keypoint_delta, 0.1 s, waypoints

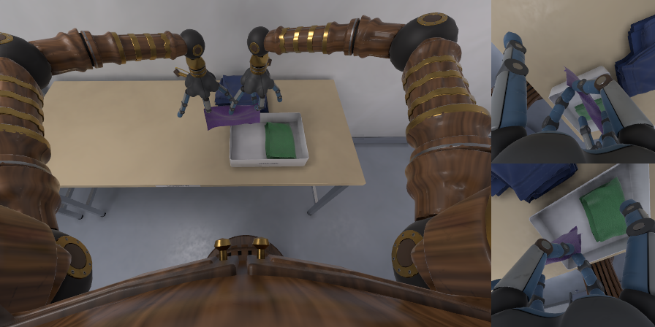R 46 662 641, 0 100 0, 32 0 -95, 0, tips 0 -11 175, 116 0 177, 0 9 174, -115 0 177. L -170 662 627, 0 100 0, -33 0 95, 0, tips 0 11 174, 123 0 175, 0 -8 173, -115 0 177. Base. Camera 1702, 0 89 46, 100 0 0

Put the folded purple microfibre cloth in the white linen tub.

R499500502500501497500501497t500507496i500500500m500490494r499500500 L499501501500499499500499499t500495497i506500495m500508495r500500500 B500585501
